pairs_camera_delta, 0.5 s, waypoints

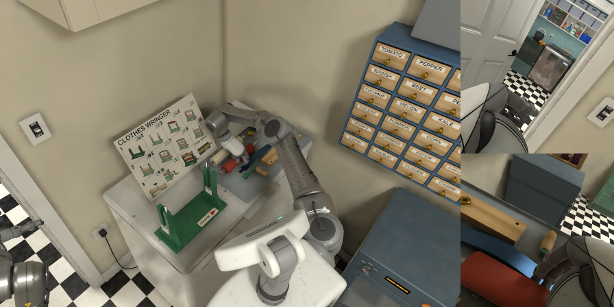R 38 18 1479, 3 49 87, 76 55 -34, 38, tips 14 24 134, 26 79 135, 7 79 135, -11 43 66. L -573 177 852, 15 -34 93, 99 6 -14, 104, tips 9 10 133, 25 -112 135, 6 -113 135, -11 -113 131. Base. Camera 1124, 1 -68 -73

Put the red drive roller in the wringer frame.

R: position x=+0 y=-18 z=-20 rotation rx=+0.0 ry=+0.0 rz=-0.1 grip=-15 thumb thumb_x=+4 thumb_y=+40 thumb_z=-15 index index_x=-2 index_y=-21 index_z=-5 middle middle_x=-1 middle_y=-20 middle_z=-7 ring ring_x=+0 ring_y=+2 ring_z=-4 | L: position x=+0 y=+0 z=+0 middle middle_x=+0 middle_y=+0 middle_z=+0 | base forward=+0 left=+0 turn_left=+0.0
